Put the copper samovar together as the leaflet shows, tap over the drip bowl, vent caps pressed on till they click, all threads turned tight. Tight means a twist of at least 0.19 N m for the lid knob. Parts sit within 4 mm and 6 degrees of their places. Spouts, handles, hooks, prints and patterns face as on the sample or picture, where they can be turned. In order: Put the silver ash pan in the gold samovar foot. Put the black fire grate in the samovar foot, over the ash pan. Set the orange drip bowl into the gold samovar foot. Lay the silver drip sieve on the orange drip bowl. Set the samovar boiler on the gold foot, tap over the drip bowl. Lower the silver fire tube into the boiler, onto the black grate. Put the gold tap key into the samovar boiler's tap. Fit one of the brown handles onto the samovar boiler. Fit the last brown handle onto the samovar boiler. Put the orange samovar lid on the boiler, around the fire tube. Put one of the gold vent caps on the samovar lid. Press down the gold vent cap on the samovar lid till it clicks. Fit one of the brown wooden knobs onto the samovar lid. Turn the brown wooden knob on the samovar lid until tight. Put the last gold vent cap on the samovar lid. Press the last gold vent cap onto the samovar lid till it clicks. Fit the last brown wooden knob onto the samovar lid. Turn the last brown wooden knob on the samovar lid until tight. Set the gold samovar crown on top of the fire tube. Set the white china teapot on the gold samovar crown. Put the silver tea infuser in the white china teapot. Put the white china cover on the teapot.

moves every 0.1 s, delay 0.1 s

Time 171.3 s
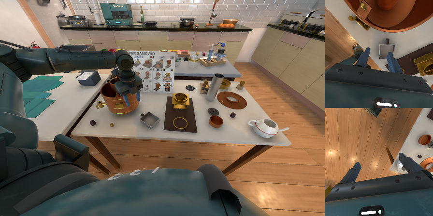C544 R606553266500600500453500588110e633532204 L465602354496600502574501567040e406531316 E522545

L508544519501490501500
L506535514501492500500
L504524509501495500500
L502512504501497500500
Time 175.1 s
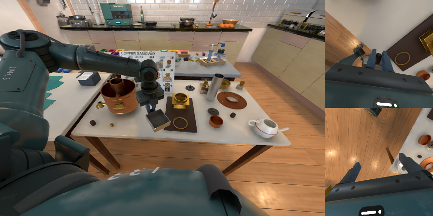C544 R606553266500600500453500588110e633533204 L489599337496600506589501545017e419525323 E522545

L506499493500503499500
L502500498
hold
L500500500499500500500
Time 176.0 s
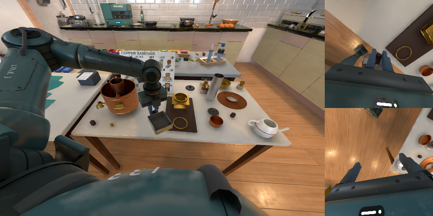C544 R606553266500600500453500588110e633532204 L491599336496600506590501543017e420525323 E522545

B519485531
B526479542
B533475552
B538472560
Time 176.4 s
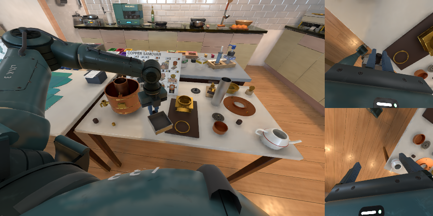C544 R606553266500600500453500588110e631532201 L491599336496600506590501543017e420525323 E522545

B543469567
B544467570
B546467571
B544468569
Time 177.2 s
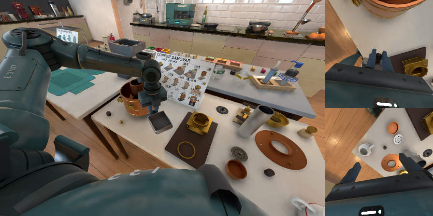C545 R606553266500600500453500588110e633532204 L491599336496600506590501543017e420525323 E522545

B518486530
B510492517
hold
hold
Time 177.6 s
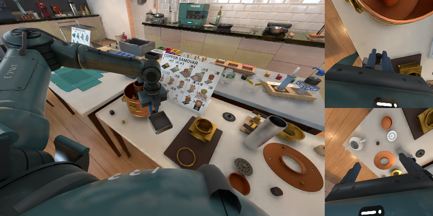C545 R606553266500600500453500588110e633532204 L491599336496600506590501543017e420525323 E522545

hold
hold
hold
R500499500 L500498500
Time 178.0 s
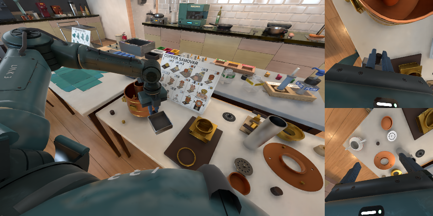C544 R606553266500600500453500588110e633532204 L491599336496600506590501543017e420525323 E522545

R500493500e500493500 L500493500e500493500
R500485500e500484500 L500484500e500484500
R500477500e500478500 L500477500e500478500
R500474499e500477502 L500473500e499477499
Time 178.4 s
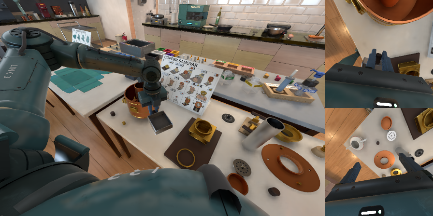C544 R606553266500600500453500588110e633532205 L491599336496600506590501543017e420525323 E522545

R500475500e500478502 L500474500e499478499
R500478500e500479501 L500478499e500479500
R500480500e500478500 L500480499e500479500
R500483500e500480498 L500483500e501480501
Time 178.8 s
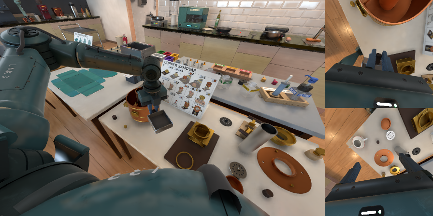C544 R606552266500600500453500588110e633532205 L491598336496600506590501543017e420525323 E522545

R500490500e500486498 L500490500e501486501
hold
hold
hold
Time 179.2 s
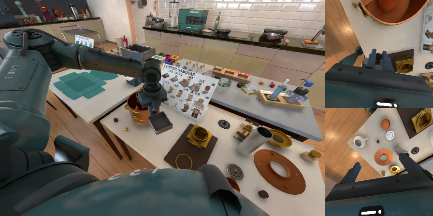C544 R606554266500600500453500588110e633533204 L491600336496600506590501543017e420526323 E522545

hold
L500498499500501500500
L500497496500507500500
L500496493500515500500
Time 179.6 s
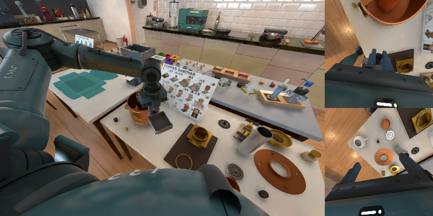C544 R606554266500600500453500588110e633533204 L491599335496600506592501539017e420525323 E522545

L499497489499519500500
L499500487499519500500
L500503487499519500500
L500504487500520500500
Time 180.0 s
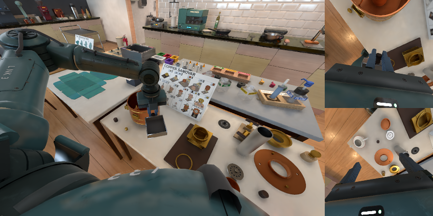C544 R606553266500600500453500588110e633533204 L490599330498600506599501512017e418526322 E522545

L500504487500520500500
L500504487499520499500e497499498
L500505487499520499500e498499498
L500505487499519500500e500503500
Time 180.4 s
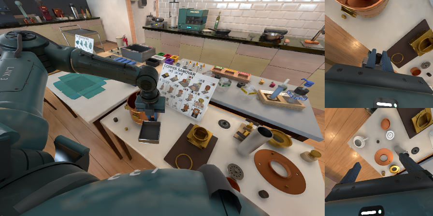C544 R606553266500600500453500588110e633533204 L490601325501600506599500486017e417526322 E522545

L501505487500519500500e500505501
L501505488500520500500e500501500
L501506488499520500500
L501506488499519500500
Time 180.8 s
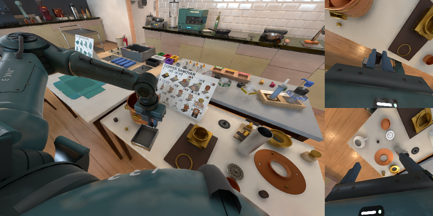C544 R606553266500600500453500588110e633532204 L491603320503600506590500457017e417527322 E522545

L501506488500519500500
L501507488500520500500
L502507488499520500500
L503507488499520500500
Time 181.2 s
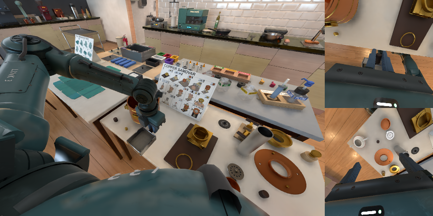C544 R606553266500600500453500588110e633533205 L491606314505600504572500430017e417529322 E522545

L503507488500519500500
L503507489500519500500
L503507489500520500500e507500503
L504508490499520500500e509500503
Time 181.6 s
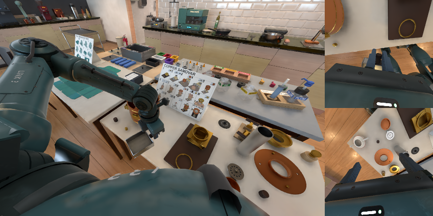C544 R606553266500600500453500588110e633533205 L493609310506600503552499415017e419530323 E522545

L505508490499520500500
L505508490500519500500
L505507490500519500500
L505508491500519500500
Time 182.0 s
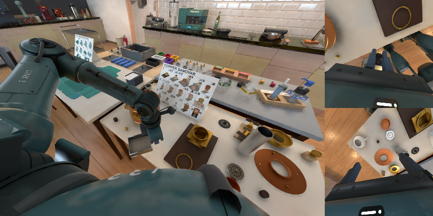C544 R606553266500600500453500588110e633532205 L495613305507600500521499402017e423531325 E522545

L506508492500520500500
L507509492500520501500
L507509492500520501500e514501506
L507508493500519500500e515501504
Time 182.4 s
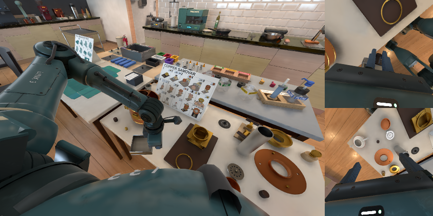C544 R606553266500600500453500588110e633533205 L497616302507600498495499400017e427533326 E522545

L507508493500519500500e514500504
L508508494500519500500
L509508494500520500500
L508509494500520500500
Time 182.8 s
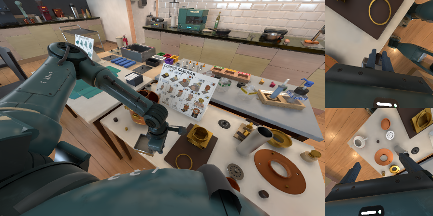C544 R606553266500600500453500588110e633533204 L501620299506600496467499406017e433534328 E522545

L508509495500519500500
L509508496500519500500
L510508496500520500500
L509508496500520500500
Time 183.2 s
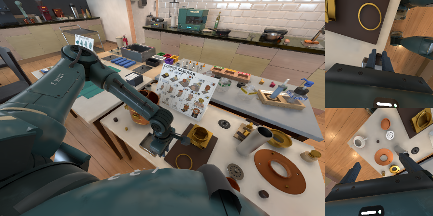C544 R606553266500600500453500588110e633533204 L504624297506600494441499419017e439536330 E522545

L509508496500520500500
L510508497500519500500e519500501
L510508497500519500500
L510507498501520500500
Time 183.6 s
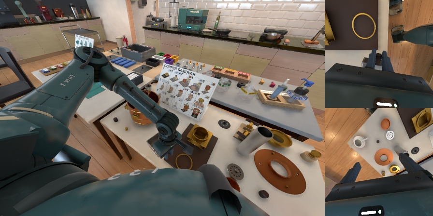C544 R606553266500600500453500588110e633533204 L509628295504600492418498443017e448537330 E522545

L509508498501520500500
L509508498500519500500
L510508498500519500500
L510508498500520500500
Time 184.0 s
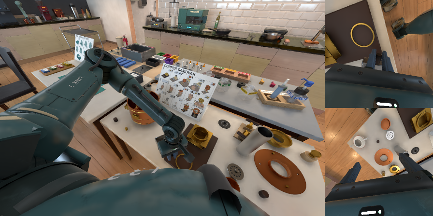C544 R606553266500600500453500588110e633533204 L513632294502600491405499469017e455539330 E522545

L510508498500520500500
L510508499501520500500
L510508498501519500500
L510509498500520500500e516501498
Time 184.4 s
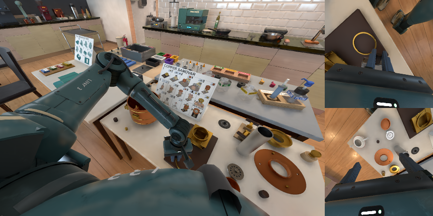C544 R606553266500600500453500588110e633533204 L517635294499600491400499495017e460541330 E522545

L510509499500520500500
L509508500500519499500
L509509500500519499500
L509509500501520500500
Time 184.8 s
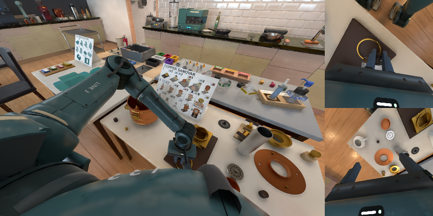C544 R606553266500600500453500588110e633533204 L521640293497600491404500527017e467544328 E522545

L509509499501520500500
L508509499500519500500
L506511500500519500500
L505511500500518499500
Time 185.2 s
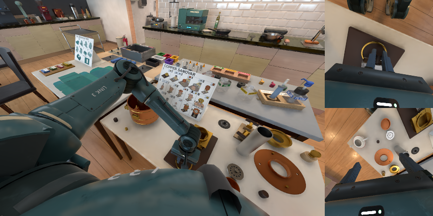C544 R606553266500600500453500588110e633533204 L525645293495600492416500554017e473547327 E522545

L503506500501511499500
hold
hold
hold
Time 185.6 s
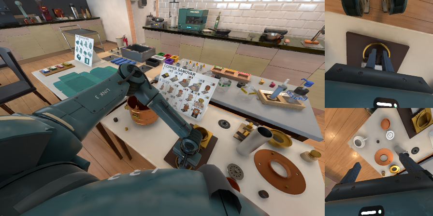C544 R606553266500600500453500588110e633533204 L526646293495600493422500562017e474548326 E522545

L503500501500501499500
L505500502501501498500
L506500504
L506500507
L509499510e504498499
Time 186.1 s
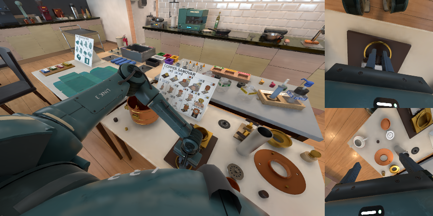C544 R606553266500600500453500588110e633533204 L527647294496600494422501563017e474548326 E522545

L511499512e504497499
L509499512
L506499508
L503500504
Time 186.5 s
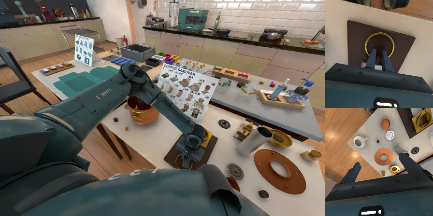C544 R606553266500600500453500588110e633533204 L531646299496600494422501563017e476548326 E522545

hold
hold
L500499500
L501499501
L504500505
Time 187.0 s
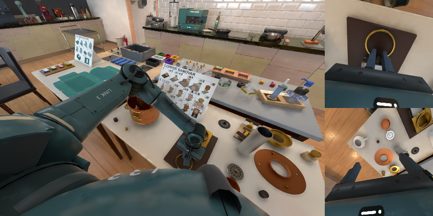C544 R606553266500600500453500588110e633533204 L532646299496600494422501563017e476548326 E522545

L508500509
L513500516
L516500521
L518499524
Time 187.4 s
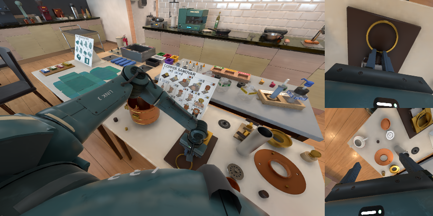C544 R606553266500600500453500588110e633533204 L536647304496600493422501563017e477549325 E522545

L517499522
L514499517
L510499513e507501497
L506500508e505499498
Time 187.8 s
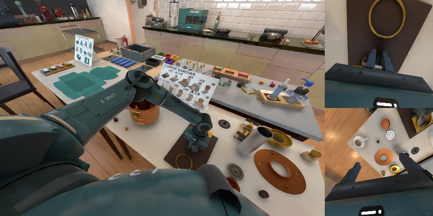C544 R606553266500600500453500588110e633533204 L542646312496600493422501563017e480552324 E522545

L504500506
hold
L501501501
L500502500
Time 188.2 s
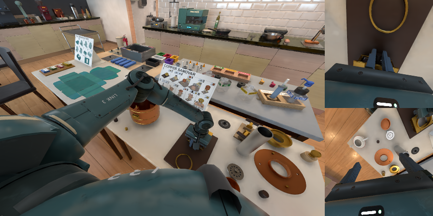C544 R606553266500600500453500588110e633533204 L544647314496600494422501563017e482552323 E522545

L500502500
hold
hold
L500502500500500500513
hold
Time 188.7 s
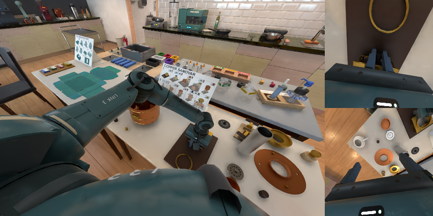C544 R606553266500600500453500588110e633533205 L544647315496600494422501563017e482552323 E522545

hold
hold
R500500504 L500495500
R500500513501500498500 L500488501
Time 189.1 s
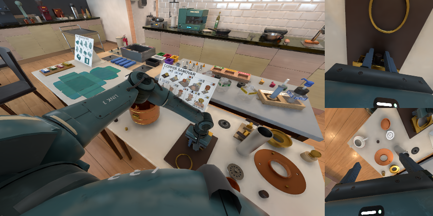C544 R606553266500600500453500588110e633533205 L544648314496600494422501563030e482552323 E522545

R500505525502499497500 L501479502
R500514536503498495500 L501471502
R501523543503498494500e499498530 L495464504500498500500e488474508
R501528547503499494500 L483460507500494500500e478470511
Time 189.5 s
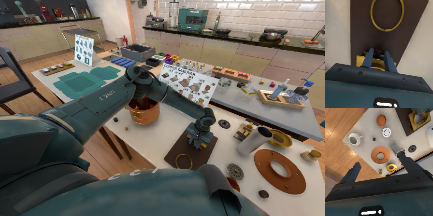C544 R606556276504600503451500587110e633532212 L544639315496600494422501563030e480548324 E522545

R501530549504499494460 L472459511500491500500e467467511
R501532549505498494460 L465463512499491500500
R501534548505498493460 L461466514499491500500
R501535547504498493460 L460467514499490500500
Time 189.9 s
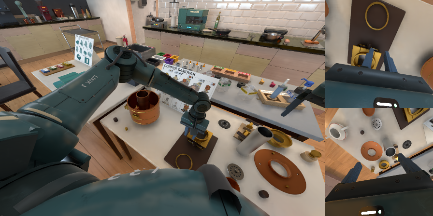C544 R606568296513599508450500586100e632533226 L534623319497600494416501554030e467535328 E522545

R501535546504498493460 L459469515500490501500e455478501
R501536546505498494460 L459470515500491501500e456478497
R501537546505498494464 L458472515500491501500e454481494
R501538545505498493500 L456474515500491500500e453485491
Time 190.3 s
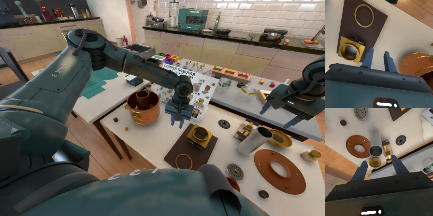C544 R606583316521597513447500585064e628538241 L516609326498600494409501542030e447525329 E522545

R501537544505498493500 L457476516499491500500
R501539543505498494500 L458480516499491501500
R501540542505498494500 L465489513500493501500
R501541541505498494500 L476499508500495501500
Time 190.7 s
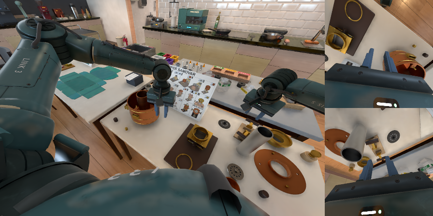C544 R607602337531593521445500583037e618546257 L496598333499600493404501527030e424521323 E522545

R502542539505498494500 L487504505500497500500
R502543538505498493500
R501544534505498493500
R500545529505498494500
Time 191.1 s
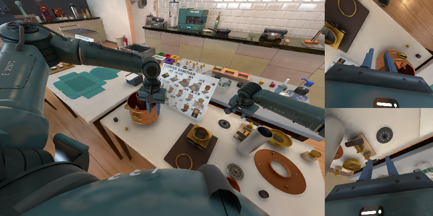C544 R607617351537589526443500582037e609553266 L491599335499600493403501524030e421522322 E522545

R501540520504499495500 L500500500
R501531512503499497500
R501519505502499498500
R501509501
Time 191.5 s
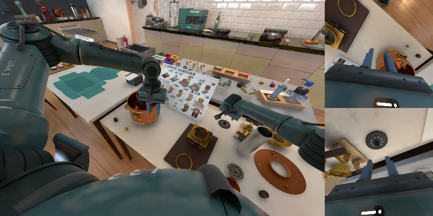C544 R607635360543585531441500581037e596564273 L491599335499600493403501524030e421522322 E522545

hold
hold
R502504501501500500500
R503509502
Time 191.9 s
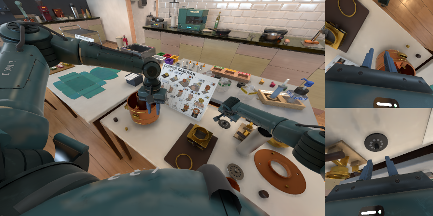C544 R608637361543584533441499581037e595564273 L491599335499600493403501524030e421522323 E522545

R502517502
R500521501
R500520500
R500515500
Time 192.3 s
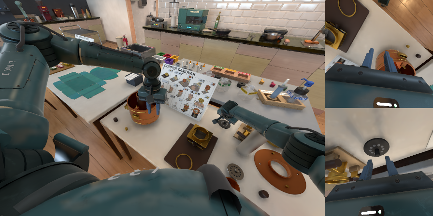C544 R608645361543584533441499581037e590569274 L491599335499600493403501524030e421522322 E522545

R500511500
R499508500
hold
hold
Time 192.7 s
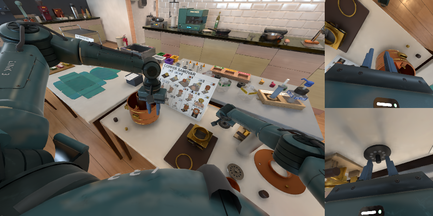C544 R608648361543584533441499581037e588571275 L491599335499600493403501524030e421522322 E522545

R500500501500500500464
hold
R500500500
hold
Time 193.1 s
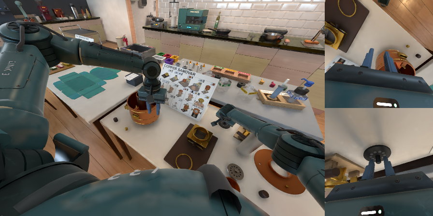C544 R608648361543584533441499581018e587571275 L491599335499600493403501524030e421522322 E522545

hold
hold
hold
hold
R500490500500499500500
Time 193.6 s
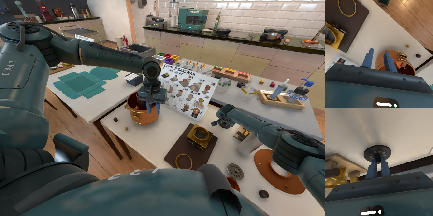C544 R608648361543584533441499581013e587571275 L491599335499600493403501524030e421522322 E522545

R498480500500498500500
R494468497500496500500
R485462492500493500500
R476461486500491500500
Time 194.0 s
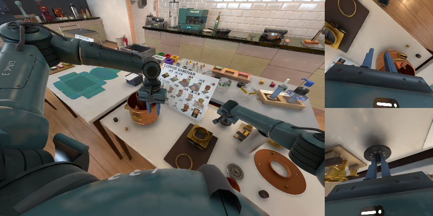C544 R606638360542584535437499578013e594566273 L491599335499600493403501524030e421522322 E522545

R466465480500491500500
R459472477500490500500
R455479475499490500500
R454485473499490500500
